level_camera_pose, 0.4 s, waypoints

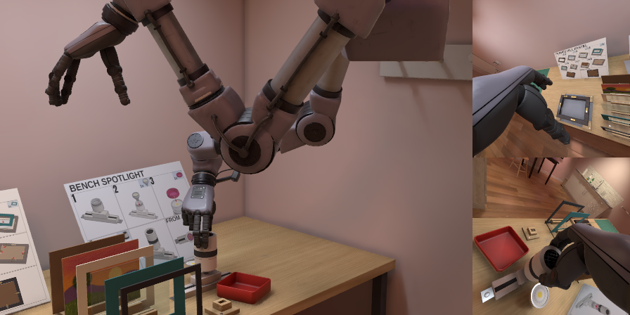R -83 499 1521, 0 100 0, -16 0 -99, 51, tips 15 13 124, 23 80 125, 5 79 125, -12 43 56, -28 40 51. L -256 99 1099, 0 100 0, 99 0 -13, 96, tips 15 12 123, 26 -105 124, 5 -106 125, -16 -106 122, -40 -102 103. Base. Camera 632, 0 19 98, 100 1 0
R479625630500600500484500401051t500500500i500500500m500500500r500500500l500500500 L436525525500600500599500487096t500500500i500500500m500500500r500500500l500500500 B500500500

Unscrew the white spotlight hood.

R480625630500600500562500421036t504532492i499483498m500484496l500499501
